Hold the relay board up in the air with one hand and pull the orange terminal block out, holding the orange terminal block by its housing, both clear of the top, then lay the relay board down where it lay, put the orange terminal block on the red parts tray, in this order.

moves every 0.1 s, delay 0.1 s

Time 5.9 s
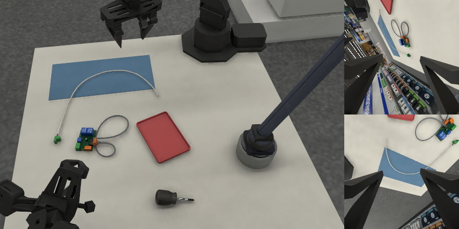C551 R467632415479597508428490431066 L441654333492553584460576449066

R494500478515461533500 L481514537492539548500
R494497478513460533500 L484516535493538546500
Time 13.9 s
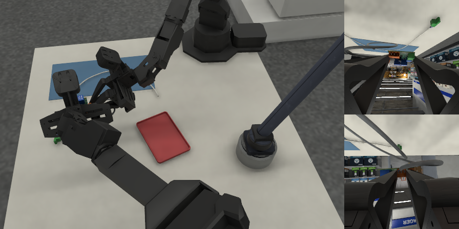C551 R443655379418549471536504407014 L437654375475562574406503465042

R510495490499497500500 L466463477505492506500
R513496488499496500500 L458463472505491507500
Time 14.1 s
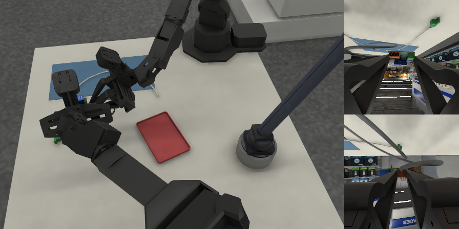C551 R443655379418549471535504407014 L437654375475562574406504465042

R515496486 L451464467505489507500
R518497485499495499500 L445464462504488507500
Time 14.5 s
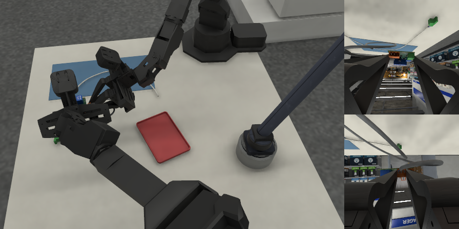C551 R443654378418549471536504407014 L436654374474562574406502465042

R520499486499495499500 L443467460
L474473482504494505500
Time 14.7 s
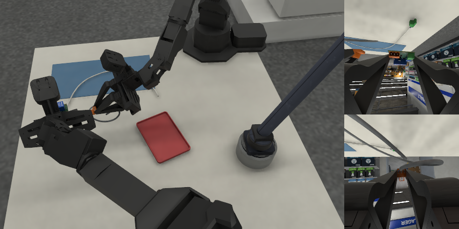C551 R448655375420550468539503408014 L424652365465561571410501456042

hold
R502495498
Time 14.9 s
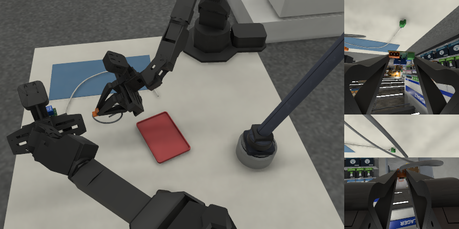C551 R449655375420550467539503408014 L421651363463561571411500454042

L496477500
R501495498
hold
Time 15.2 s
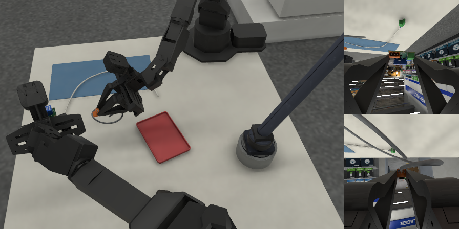C551 R449655375420550467540503408014 L421651363463560571411500454042

hold
R504495498499498500500 L500482501503502503500
R509495498500495500500 L505488503503505503500
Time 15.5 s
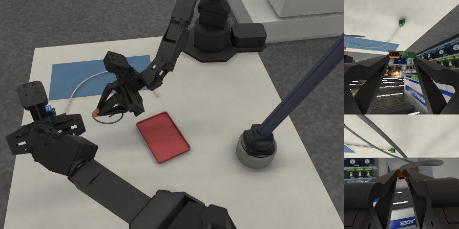C551 R449655375420550467540503408014 L421651363463560571411500454042

R518495497500491499500 L513501506502510502500
R526492496500487499500 L522515508502515500500
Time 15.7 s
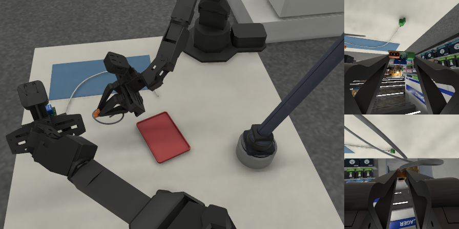C551 R450656374421551467541503409014 L421650364464559572410499456042

R534486495500484499500 L527527509501518498500
R539481494499482499500 L528536509501519497500
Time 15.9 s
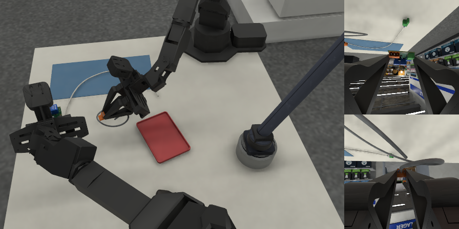C551 R453659374424554464546505411014 L424652365469559574407498463042

R542481494499481498500 L525540507501519497500
R543481495499481498500 L520541506501518497500
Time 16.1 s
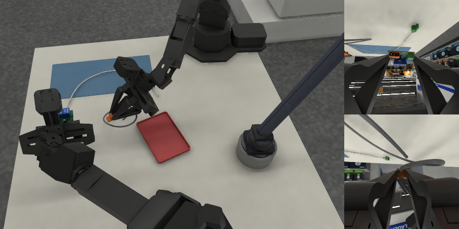C551 R459659374428556458554505416014 L429659366478560577404499473042

R543482495499481498500 L513538504501515497500
R542483495499481498500 L506533502501512498500
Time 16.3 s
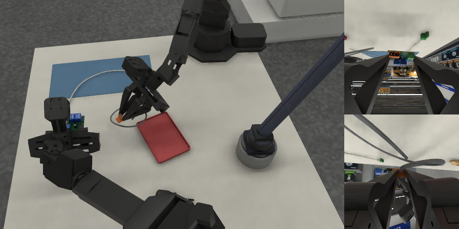C551 R465659373434558452562505422014 L433666367487560579401500484042

R539483495498484498500 L499522502
R535484496498487499500 L496515502502504501500
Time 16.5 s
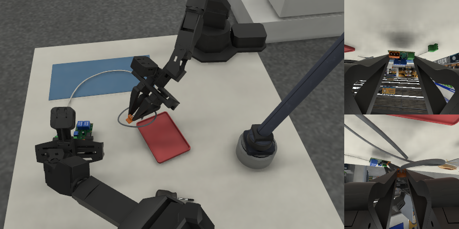C551 R472659373440560446570505428014 L435674368495561579400502492042

R527485497 L495507502
R519486498 L495501503
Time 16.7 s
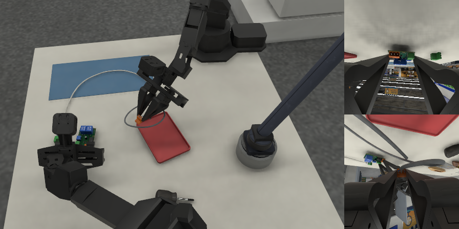C551 R477658372446561442575505434014 L435679368498561579400503495042

R511485498 L495496502502500501500
hold
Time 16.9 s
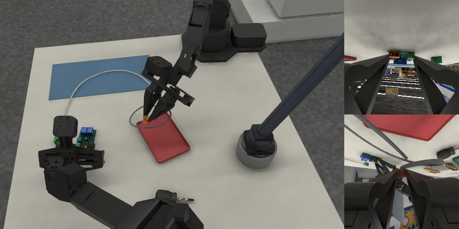C551 R481659372448561441577505437014 L435680368498561579400503495042

hold
hold
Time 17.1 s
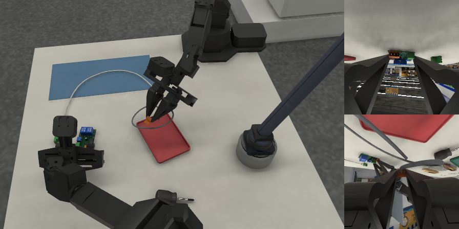C551 R482659372448561441578505437014 L435680368498560580400503495042

hold
R501487500 L496496501501500501514
R501490499497500501500 L497495500
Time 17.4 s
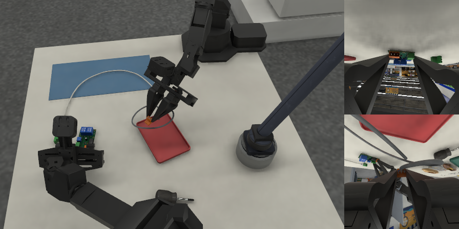C551 R482659372448561441578504437014 L435680368498560580400503495042

R500495499 L497488497
R500502499 L497477492
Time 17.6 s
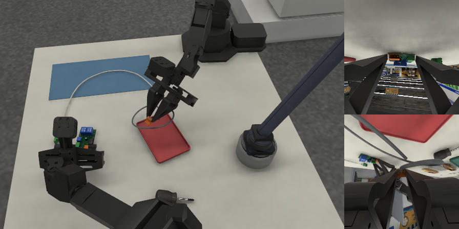C551 R482659372448561440577504437014 L435681368498561579400503495054

R500512500499500500500 L498461482
R500523500 L498443471
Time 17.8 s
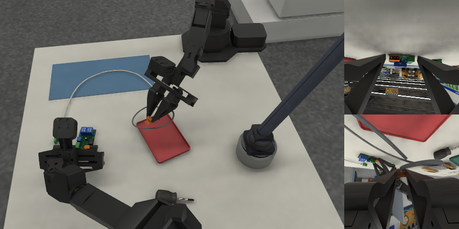C551 R482659371448560440577503437014 L435681367499561579400504496056

R500531501501499499500 L496427463
R500536501 L496416460
